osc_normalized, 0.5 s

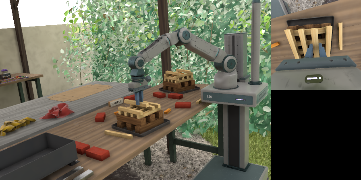R 664 -264 154, 0 -1 -100, 99 -12 0, 19. Base. Camera 1814 643 585, -76 -61 -24, -61 79 -9

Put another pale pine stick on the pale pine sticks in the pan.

[0.002, -0.009, -0.136, 0.000, 0.000, 0.000, 0.82, 0.000, 0.000, 0.000]
